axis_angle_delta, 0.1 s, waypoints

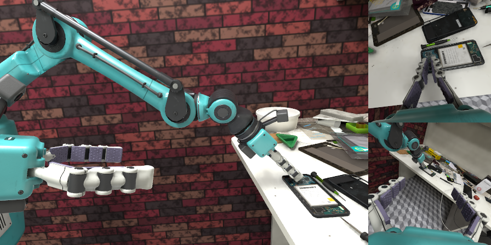R 550 -188 198, 84 45 -29, 50 -85 14, 116. L 886 50 28, 68 1 -73, 2 -100 0, 9. Camera 624 -467 332, -1 96 -28, 100 -1 -7

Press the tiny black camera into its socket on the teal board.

right position: 0.0 0.0 0.0; rotation: -0.74 -0.67 -0.08 0.1
left position: 0.0 0.0 0.0; rotation: 0.07 0.33 -0.94 0.2; gripper: 0.8
